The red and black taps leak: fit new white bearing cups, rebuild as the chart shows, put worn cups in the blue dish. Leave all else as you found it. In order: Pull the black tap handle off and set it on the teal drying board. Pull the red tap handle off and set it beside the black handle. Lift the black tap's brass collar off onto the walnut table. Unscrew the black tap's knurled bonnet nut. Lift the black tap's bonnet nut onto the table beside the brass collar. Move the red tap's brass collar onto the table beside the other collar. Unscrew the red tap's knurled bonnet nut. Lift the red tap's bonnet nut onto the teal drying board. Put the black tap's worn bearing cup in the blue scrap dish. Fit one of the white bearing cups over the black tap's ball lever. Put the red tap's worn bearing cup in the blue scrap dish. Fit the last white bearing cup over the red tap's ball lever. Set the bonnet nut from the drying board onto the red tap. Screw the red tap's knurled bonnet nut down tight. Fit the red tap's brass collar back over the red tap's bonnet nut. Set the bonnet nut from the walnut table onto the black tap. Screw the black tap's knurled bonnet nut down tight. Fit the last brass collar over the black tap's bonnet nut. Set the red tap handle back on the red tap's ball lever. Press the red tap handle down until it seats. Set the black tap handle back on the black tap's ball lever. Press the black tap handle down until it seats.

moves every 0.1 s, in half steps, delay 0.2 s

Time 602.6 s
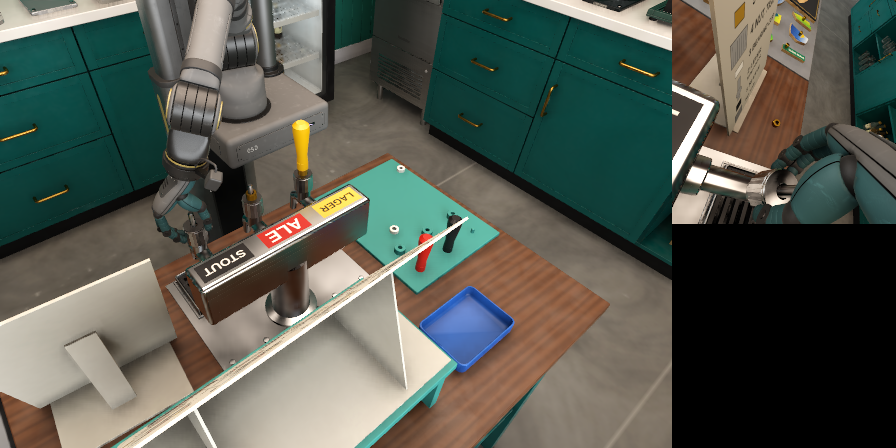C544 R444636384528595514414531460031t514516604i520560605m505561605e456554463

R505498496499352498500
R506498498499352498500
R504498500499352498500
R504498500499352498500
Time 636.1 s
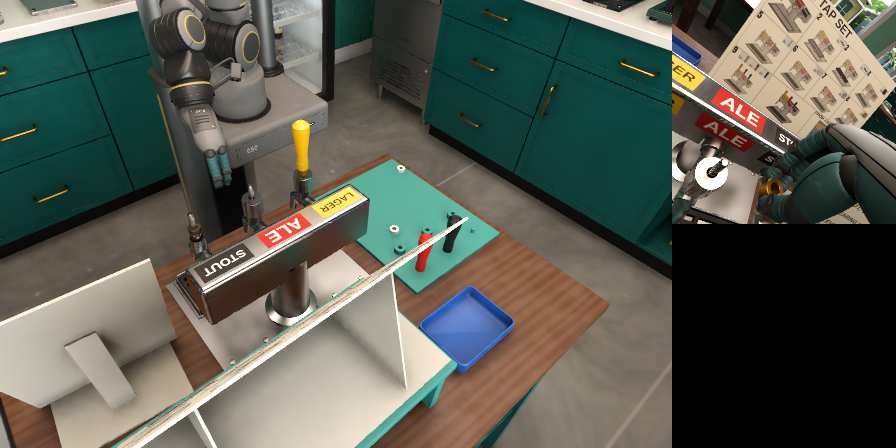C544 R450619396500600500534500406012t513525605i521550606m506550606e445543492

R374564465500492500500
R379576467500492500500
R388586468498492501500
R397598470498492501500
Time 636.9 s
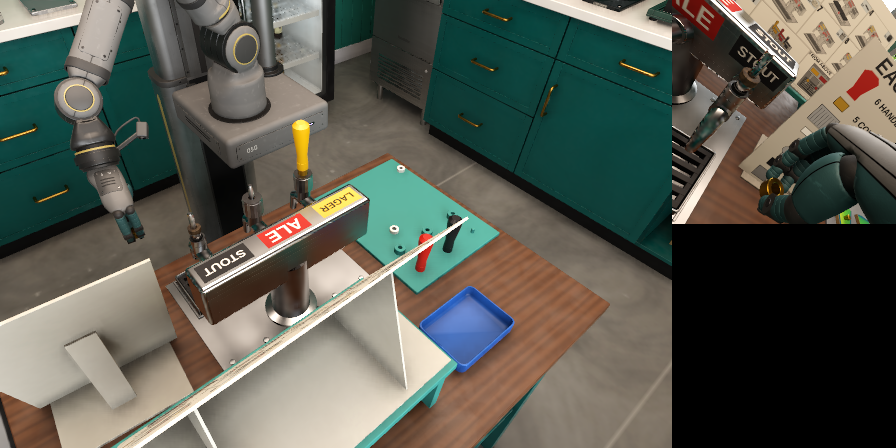C544 R412647386500600500543500410011t513525605i521550605m505549606e421554470

R447632487498492501500
R461632488
R473624492498496501500
R485610495
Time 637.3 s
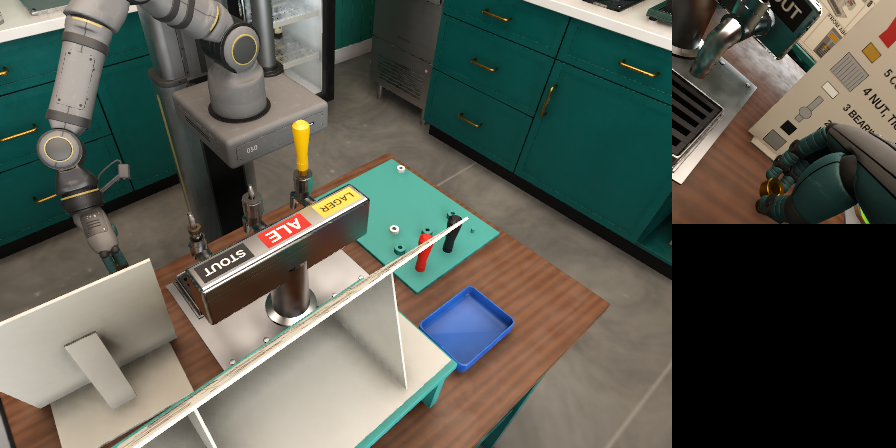C544 R404665384501600500547500412011t513525605i521550605m505549606e409568462

R495588498
R500564500
R502540499
R503522501501500502500
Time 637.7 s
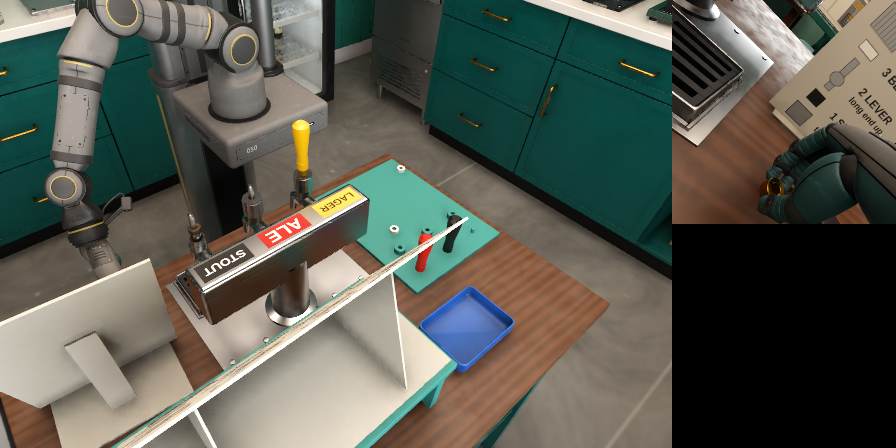C544 R402681383501600500548500412011t513525605i521550605m505549606e403579459

hold
hold
R500500500
hold
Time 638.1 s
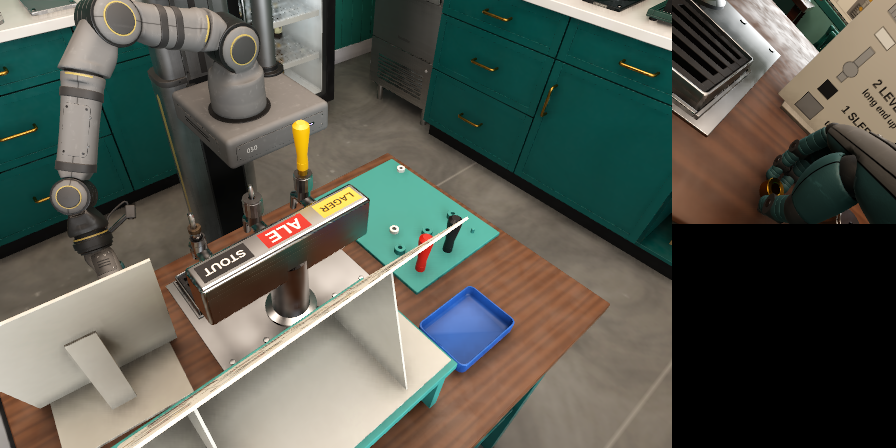C544 R402683383500600500548500412011t513525605i521550605m505549606e402581458

hold
R502498499500498500500t500505499i499498499m500497499
Rt500501500i500499500m500499500
Rt500499500i500501500m500501500
Rt500498500i500502500m500502500
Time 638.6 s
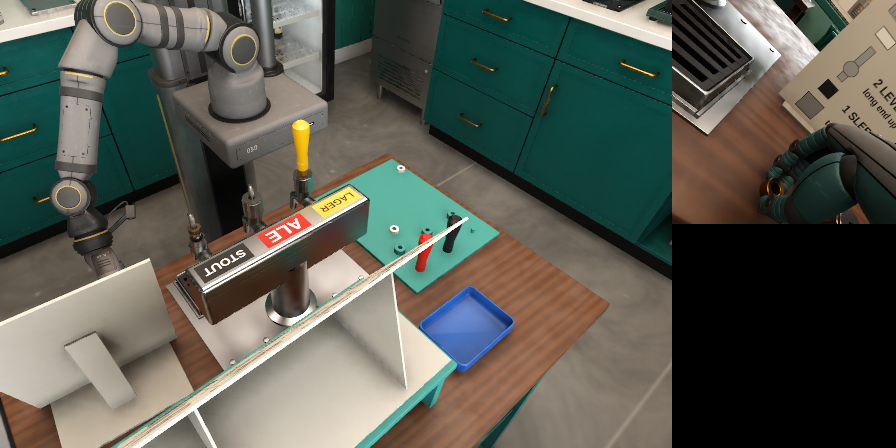C544 R402683383500600500548500412013t513525605i520550605m505550606e402581458

Rt500498500i500503500m500503500
R500496500t500498500i500503500m500503500
R500482500t500493499i500509500m500510499
R501462502500502500500t500488499i500513500m500514499
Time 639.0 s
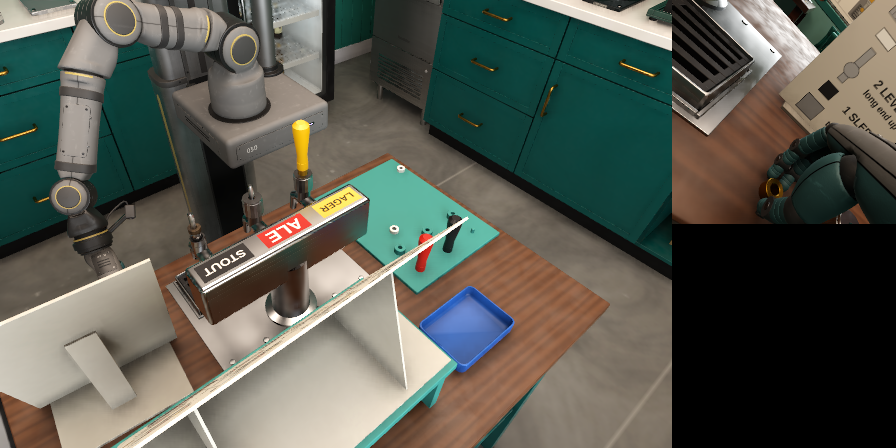C544 R402683383500600500548500413018t513522605i521553605m505552606e403581458

R504428509t500488499i500514500m500515499
R506400519t500492500
R515378531500502500500i499505500
R526368543500504500500
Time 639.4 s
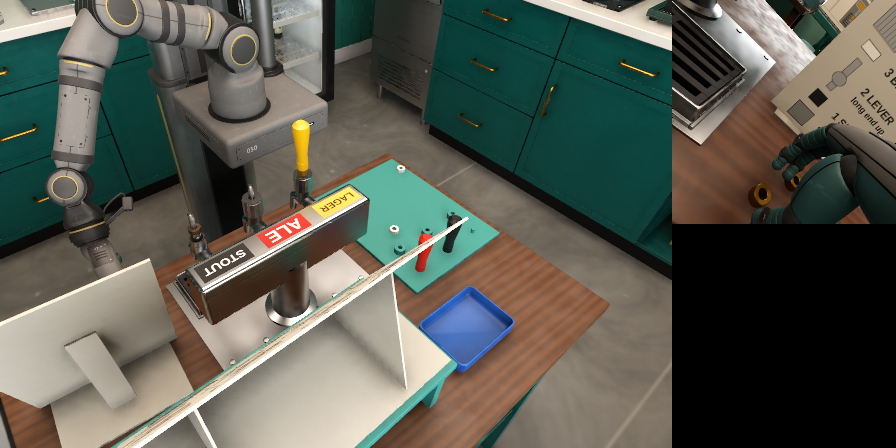C544 R402674385500600500548500412043t513511604i521567605m505567605e405574461

R542368550
R556370553502504499500
R574376550502504499500
R588384546502504499500
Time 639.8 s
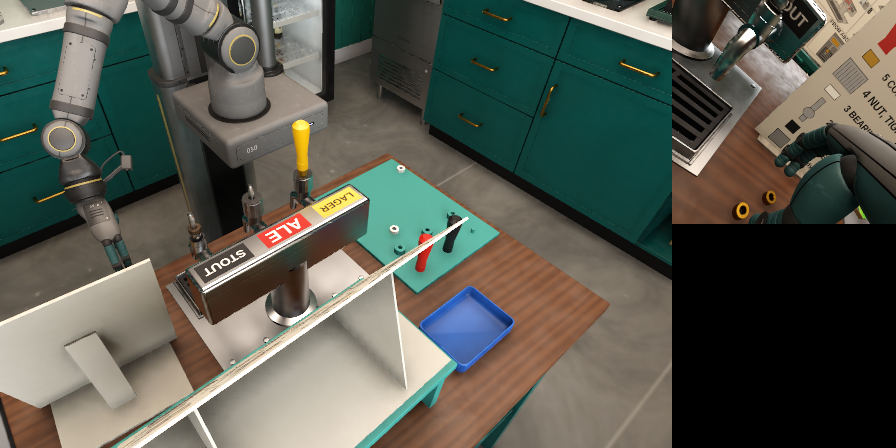C544 R408653392500600499546500411047t513509604i520568605m505569605e414558471

R603392540
R611402535502504499500
R622410528
R630420523500504500500
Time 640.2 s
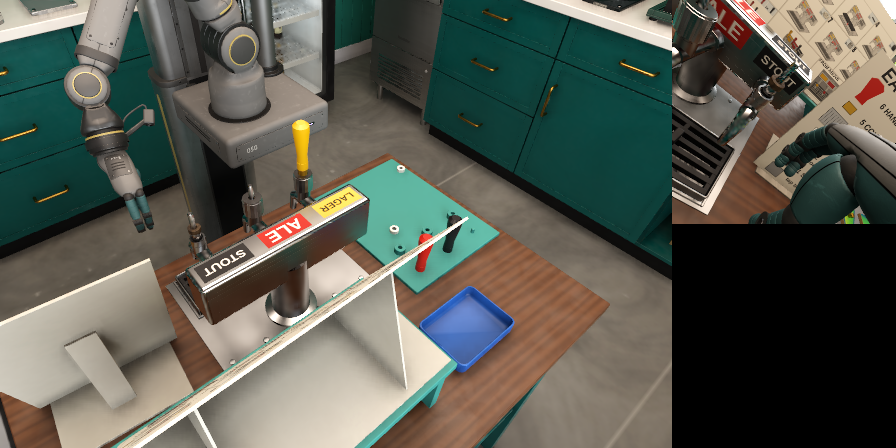C544 R425634399500600500544500410047t513509604i520568605m505569605e430546482

R636428516499504498500
R638438511499504498500
R635450504
R629464499502502499500
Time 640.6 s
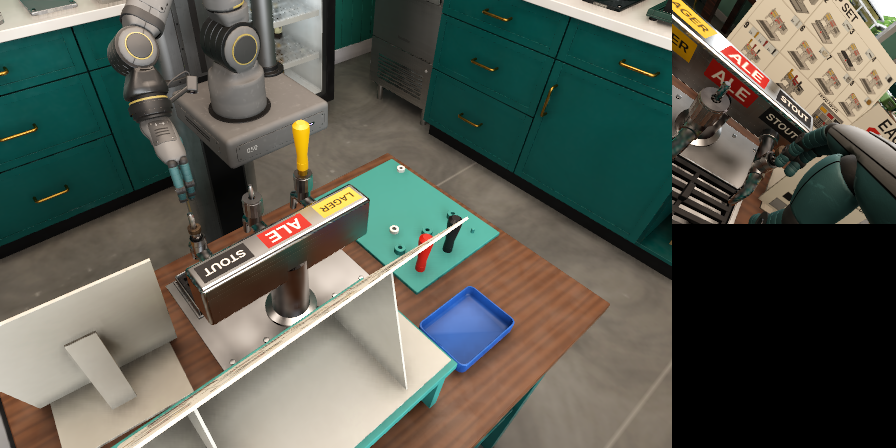C544 R443623401500600499542499409047t513509604i520568605m505569605e445542493

R611480496
R591496496500502500500
R561522495
R535546497
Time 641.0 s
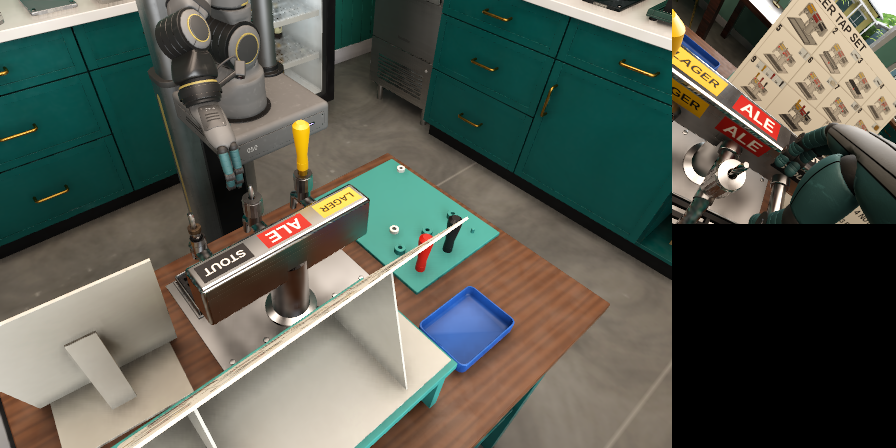C544 R463619401500600500540500409047t513509604i520568605m505569605e449542496

R514568497
R506576498
R502570499
R500554500
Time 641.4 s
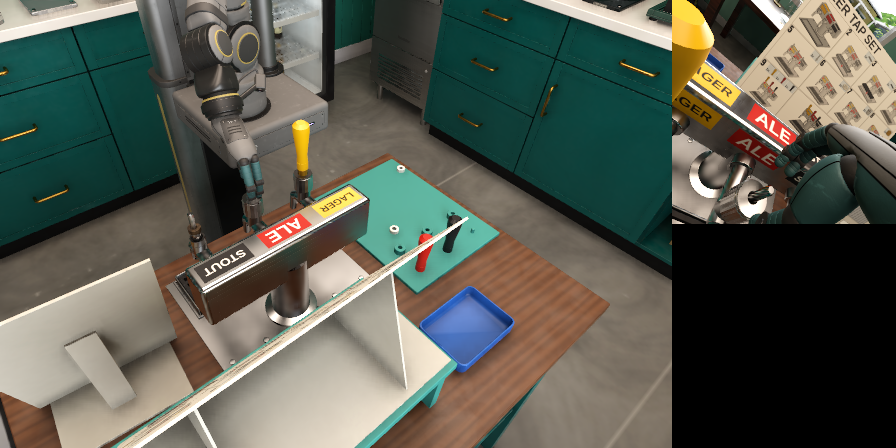C544 R466628401500600500540500408047t513509604i520568605m505569605e446542491

R500534500
hold
hold
hold
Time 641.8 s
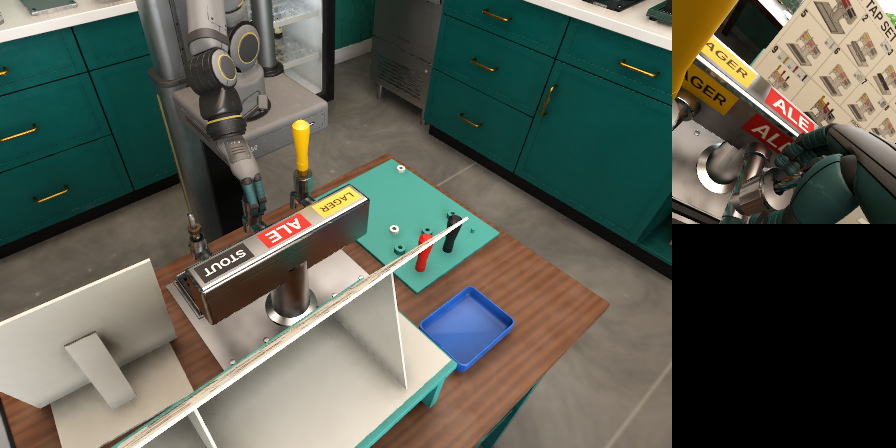C544 R466635401500600500540500408047t513509604i520568605m505569605e443543487

hold
Rt500504500i500497500m500498500
R501502497502498499500t500506500i500495500m500495500
Rt500506500
R499502498502500499500t500505500i500495500m500495500
R499500498t500504500i500495500m500495500
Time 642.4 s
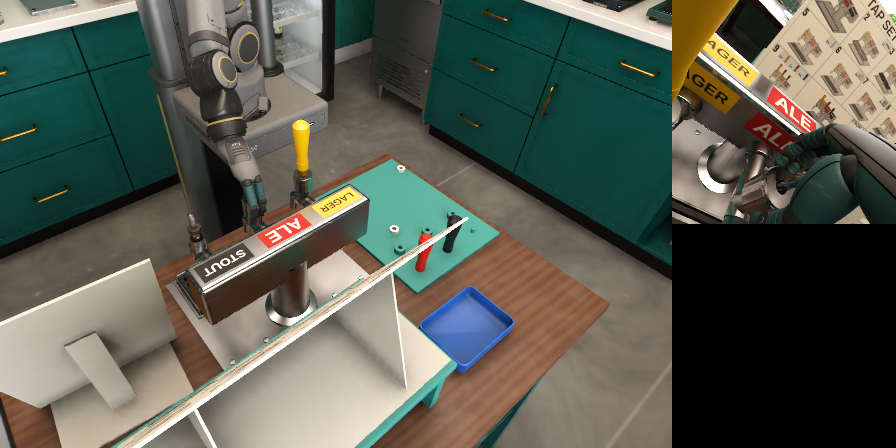C544 R466635401500600500541500409040t513513605i520565605m505566605e443543486

Rt500499500i500495500
Ri500495500m500496500
Ri500495500m500496500
Ri501500500m500496500
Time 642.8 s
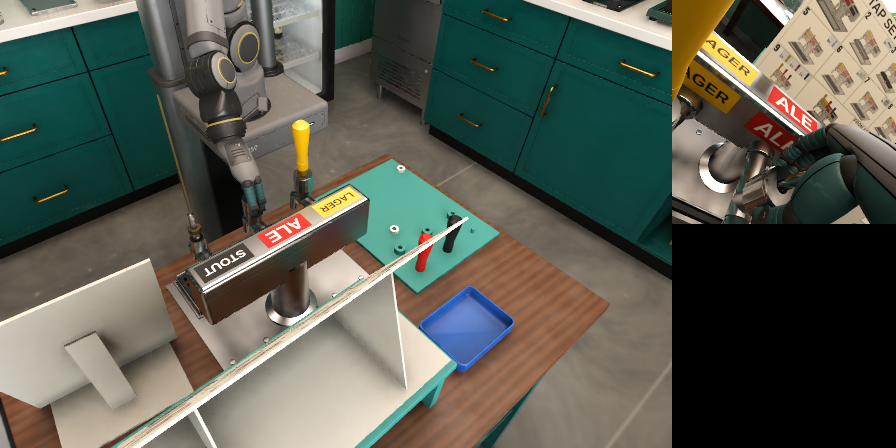C544 R466635401500600500540500409033t513513605i520559606m505559605e443543486

Ri500501500m500496500
R501500502500492500500m500495500
R503500503500482500500t501514498i499491498m500495498
R503500503500464500500t502523495i499486497m500491496
R503500501500446500500t502526493i498485496m500489495e461510477
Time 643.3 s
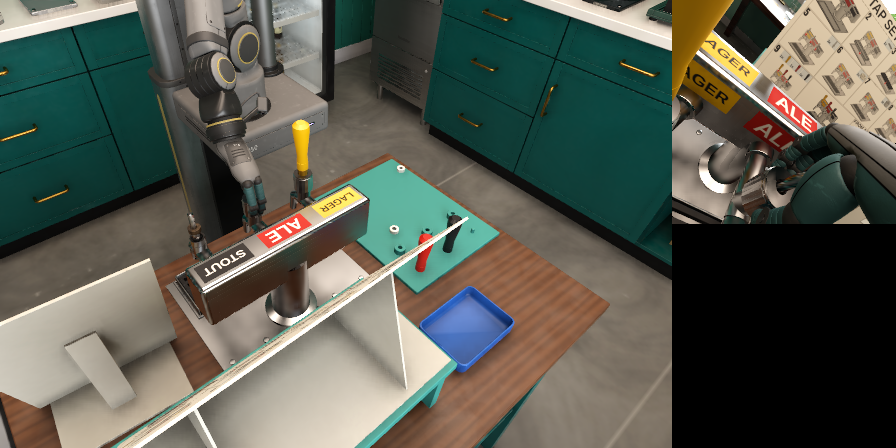C544 R466635401500600500543500410031t513514605i520559606m505557606e442543486

R503500501499432498500t502528491i498485495m500487494
R505498502499424498500t500531489i497483494m500485494
R505498502499422498500t498534487i498481493m500484493
R505500502500424500500t496535486i498480493
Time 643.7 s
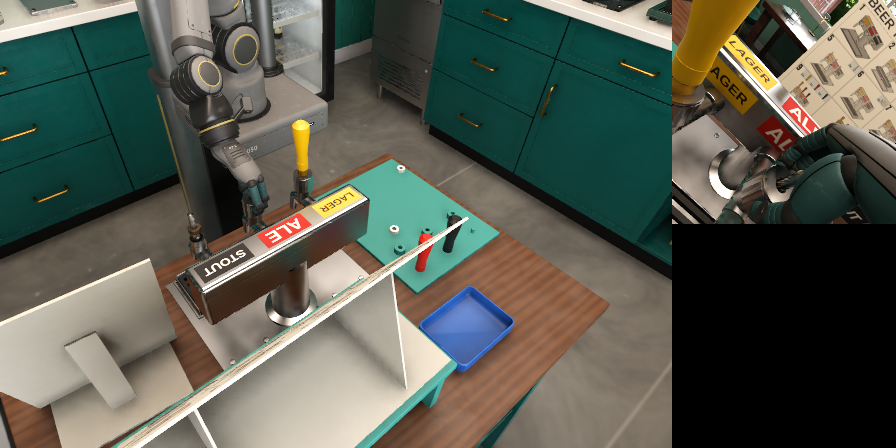C544 R466635401500600500569500427027t519517604i519558605m505556604e436545482

R503500503500444500500
R503500503500466500500t495536485m499484493
hold
hold
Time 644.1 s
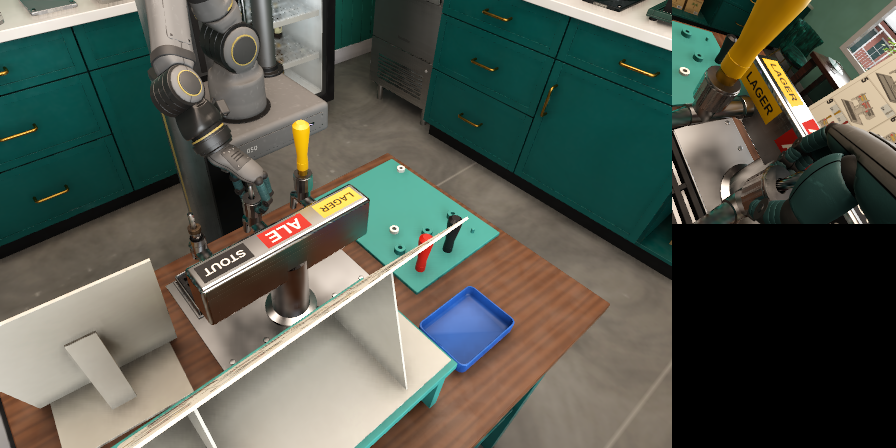C544 R466635401500600500589500454027t515517605i520557605m505557605e430548476

Rt499533487i498483494m500484493
Rt500526492i499487496m501488495
R499500498500492500500t500523493i499489497m501490496
R502498499500454500500t501520495i499491498m500492497
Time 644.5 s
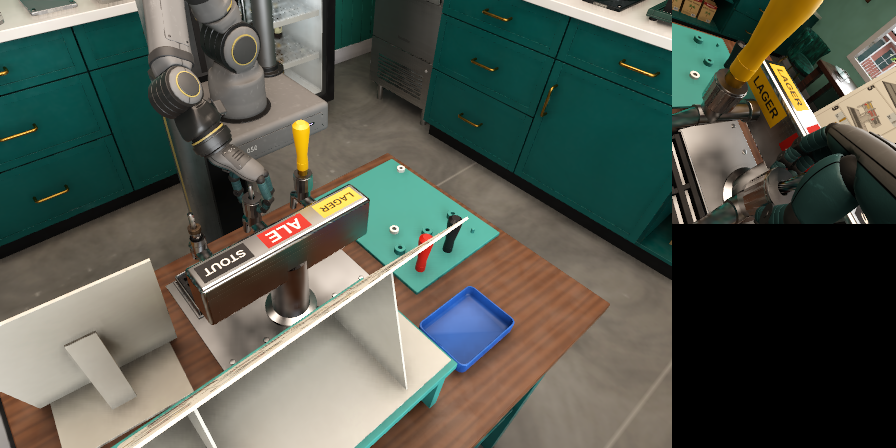C544 R466635401500600500590500456027t511517604i520556605m505557605e429549476

R502498499500412500500t501517496i498492498
R502500499500378500500t502516496
R500500500500360500500t502517496
R500500500500354500500t502519496
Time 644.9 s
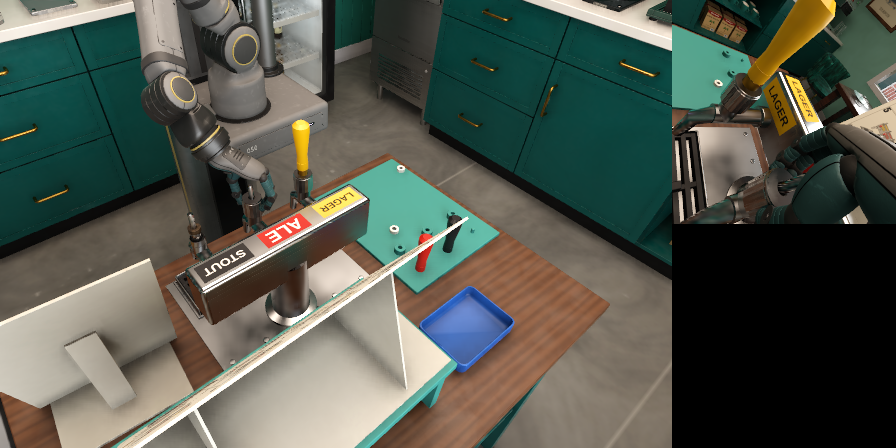C544 R466635401500600500599500490028t511516604i521556605m505557605e425554469

R500500500501352502500
R500500500501352502500t500518496
R500500500501352502500t500517496
R499500498501352502500
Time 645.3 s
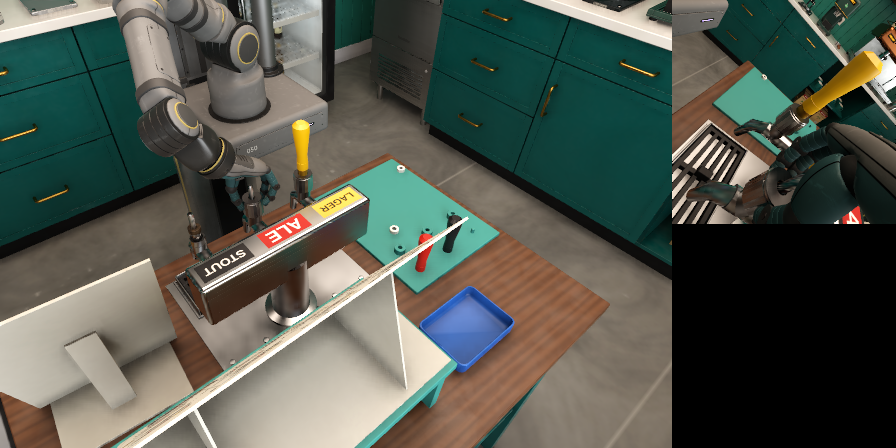C544 R466635402500600500577500564028t512516604i521557605m505557605e425566454

R499500498501360502500m500493498
R501500497501398502500t500516497
R501500497501440502500
hold
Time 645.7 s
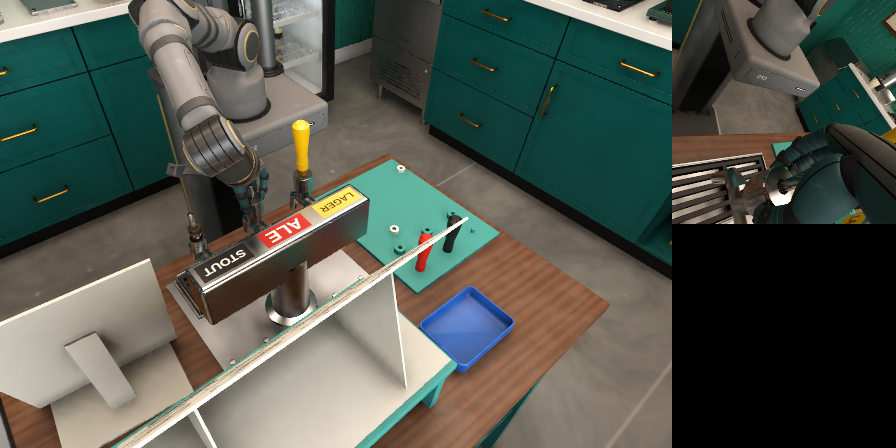C544 R466635402500600500513500599028t512517604i521557605m505558605e434574445

hold
hold
R502500499
hold
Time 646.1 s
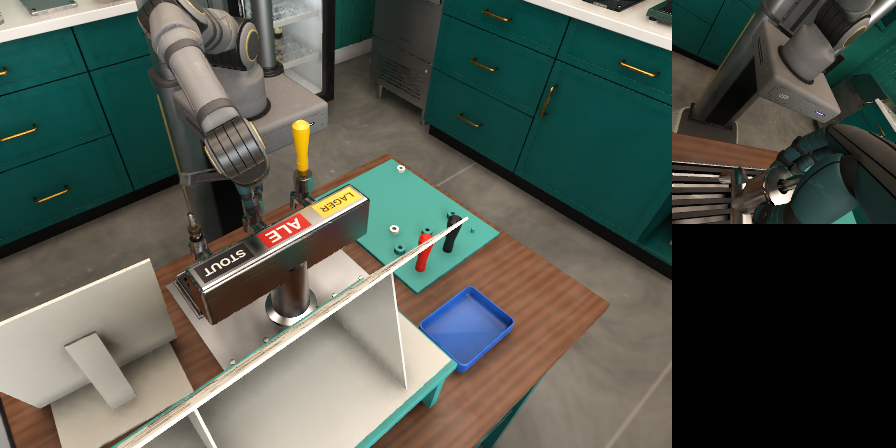C544 R466635402500600500502500600028t513517604i521558605m505558605e435574444

R502500499500500500500
Rt500511498i499493498m500494498
R502500499500504500500t500504499i499498499m500498499
R502500499500510500500t500499500i500501500m500501500
R501500497500526500500t500499500i500501500m500501500
R502500499498546501500t500498500i500502500m500502500
R502500499491580504500t500498500i500502500m500502500
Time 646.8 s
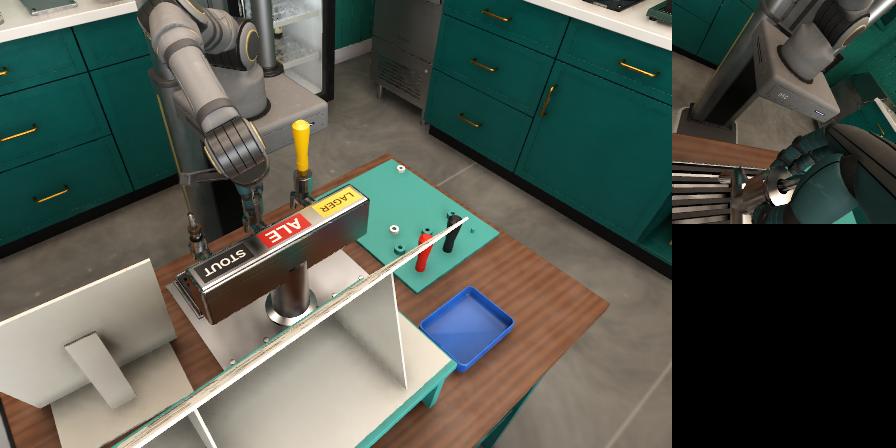C544 R466635402500600500505500600031t513515604i521559605m505559605e435574444

R503500501480612508500t500495500i500507500m500507500
R505500502474634515500t500495500i499509500m500508500
R505500502474646521500t500497500i499507500
R506500500478650526500i499503500
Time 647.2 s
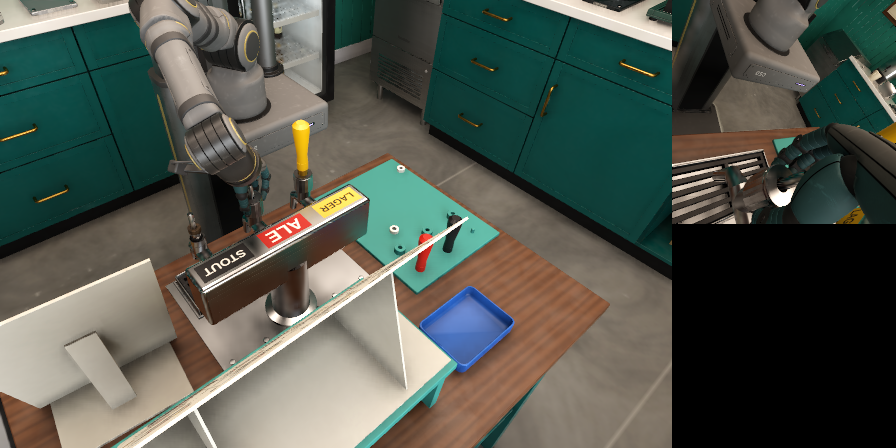C544 R466635401496600494546507588038t512512605i521563606m505563605e429567451

R505502496483650528500m501501500
R502502495491650525500
R501500493496650517500
R499498492499650509500
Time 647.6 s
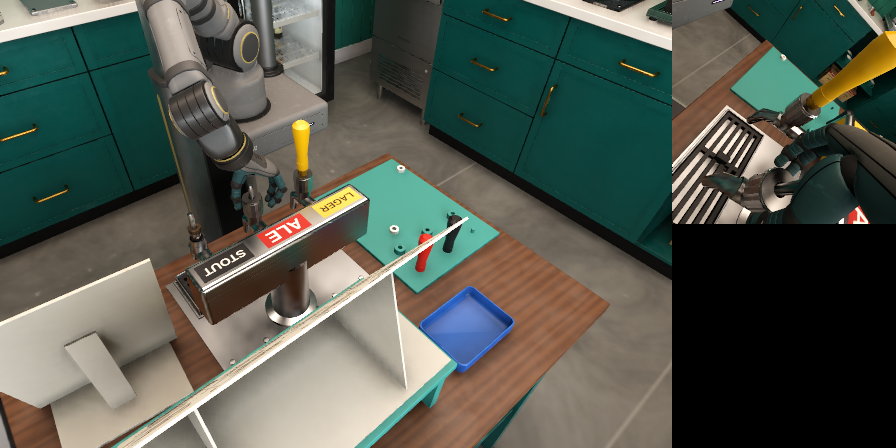C544 R466636401473596497595527517045t512510604i520568606m505568605e432554464

R497498493499648503500
R497498493498648501500
R495498493497648499500
R495498493499650498500
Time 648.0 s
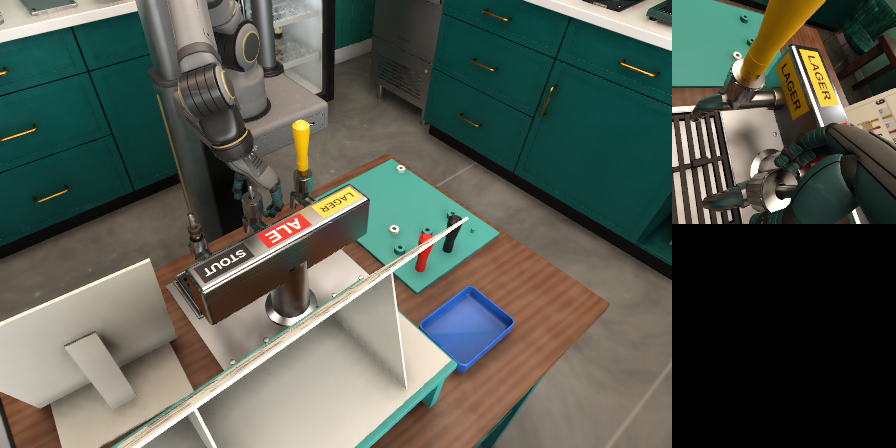C544 R466636401473595517581532451045t512510604i520568606m506568605e439548472

R494498496499650498500
R495498498499650498500
R493498499498650501500
R493498499498650501500
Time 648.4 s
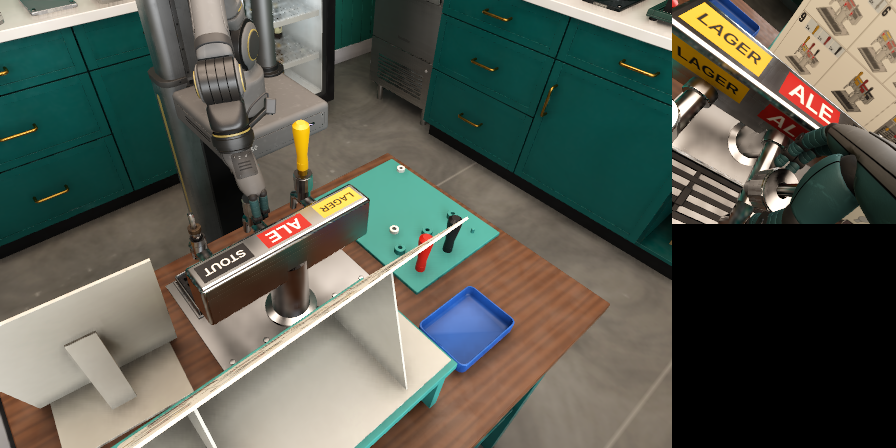C544 R466636401494595531520532407045t512510604i520568606m506568605e445546478

R494500500498650501500
R494500500499650503500e517508478
R493500503499650503500
R493500505499650503500
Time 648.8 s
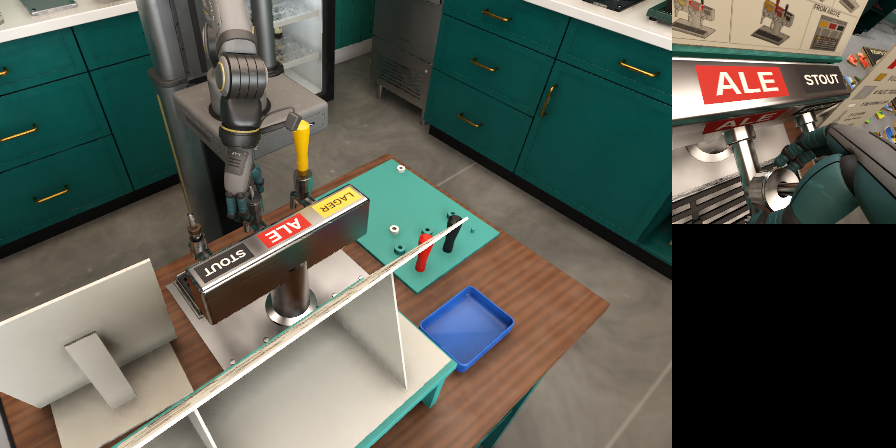C544 R466636401519595526447532421045t512510604i520568606m506568605e450546477

R496500506499650503500
R499500507501650502500
R500500506501650502500
R503500507500650500500
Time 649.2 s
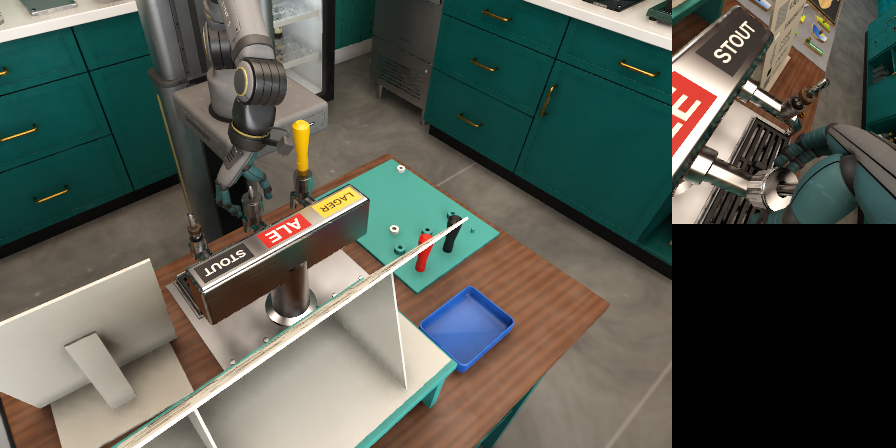C544 R465636401531595501405531495045t512510604i520568606m506568605e452549471

R505500507501642502500
R504500505501604502500
hold
R500500500500524500500
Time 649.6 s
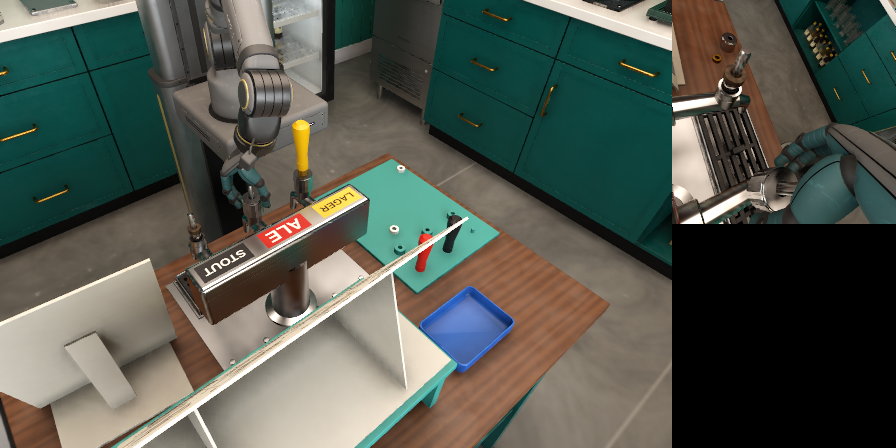C544 R466636401525595481424531557045t512510604i520568606m506568605e455552466

hold
hold
hold
R497498499500498500500t500503500i500497500m500497500
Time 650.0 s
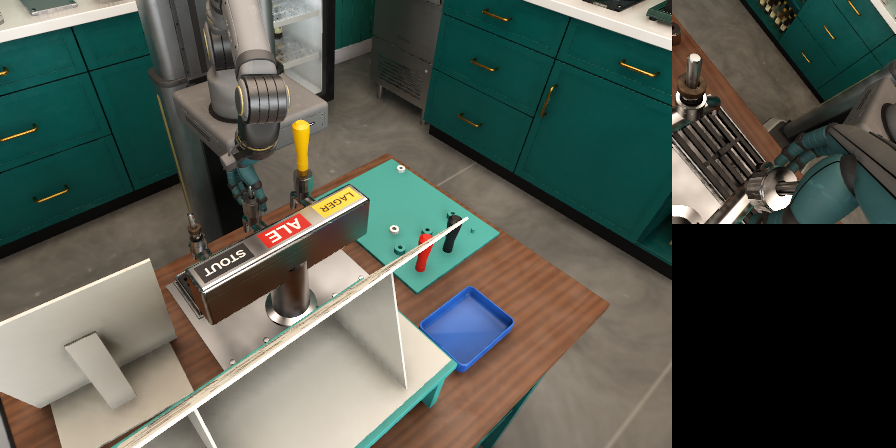C544 R466636402521595477435531569045t512510604i520568606m506568605e455553465

R497498499502496499500t500505500i500495500m500495500
R497498499502492499500t500505500m500495500
R497498499502488499500t500505500i500495500m500495500
R497500499500472500500t500504500i500494500m500495500
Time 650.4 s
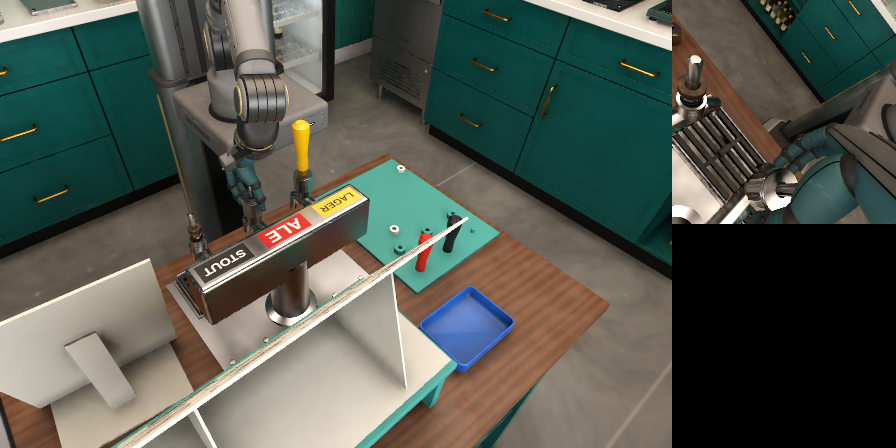C544 R465636402521595478434531568038t513514605i520564606m506564605e455553465

R497500497500452500500t500499500i500494500m500495500
R498500494499418498500t500501500i500499500m500499500
R497498493499386498500t500507499i500497499m500497499
R499498492500362500500t501515497i499495498m500495498
